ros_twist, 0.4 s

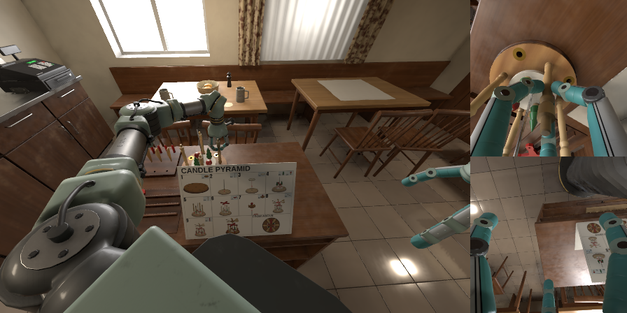R 402 -204 391, 0 0 -100, 0 100 0, 142, tips 0 -82 147, 71 41 147, -71 41 147. L 556 436 148, -1 2 -100, 22 -98 -2, 13, tips 0 13 145, 13 -8 146, -13 -7 145. Base. Head 33 44. Camera 96 45 668, 60 39 -70, 54 -84 0

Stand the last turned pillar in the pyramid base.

right_twist: {linear: {x: 0.000, y: 0.000, z: 0.000}, angular: {x: 0.00, y: 0.00, z: 0.00}}
right_gripper: {position: 0.142}
right_thumb: {thumb_x: 0.000, thumb_y: 0.000, thumb_z: 0.000}
right_index: {index_x: 0.000, index_y: 0.000, index_z: 0.000}
right_middle: {middle_x: 0.000, middle_y: 0.000, middle_z: 0.000}
left_twist: {linear: {x: 0.000, y: 0.000, z: -0.007}, angular: {x: 0.00, y: 0.00, z: 0.00}}
left_gripper: {position: 0.000}
left_thumb: {thumb_x: 0.000, thumb_y: 0.000, thumb_z: 0.000}
left_index: {index_x: 0.000, index_y: 0.000, index_z: 0.000}
left_middle: {middle_x: 0.000, middle_y: 0.000, middle_z: 0.000}
cmd_vel: {linear: {x: 0.000, y: 0.000}, angular: {z: 0.000}}
head: {pan: 0.00, tilt: 0.00}
